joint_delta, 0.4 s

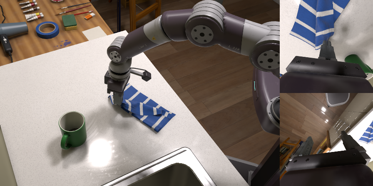R joints 12 0 -1 128 0 53 -12, 327 -243 279, 0 0 -100, 0 100 0, 94. L joints -3 53 18 62 -4 46 6, 577 171 52, 2 5 -100, -1 100 5, 2. Torso joints 807. Camera 352 793 857, 15 -64 -76, -96 -29 5

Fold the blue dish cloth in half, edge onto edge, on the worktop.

R500501500499500500500500 L386463513517342503717502
